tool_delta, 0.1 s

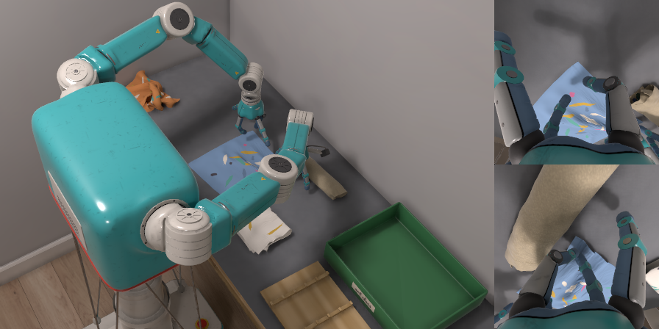R 165 1454 1227, -3 100 2, -83 -1 -56, 0, tips 0 -4 123, 75 0 122, 0 4 123, -78 0 121. L 38 1439 1391, 1 100 -1, 83 -1 55, 30, tips 0 21 123, 96 0 108, 0 -22 123, -97 0 108. Base. Camera 1484, 1 76 65, 100 -2 0

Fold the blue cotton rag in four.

R497508494500500500500t500509495i500500500m500486492r500500500 L500500500500500500501t500500501i500500500m500500500r500500500 B500500500
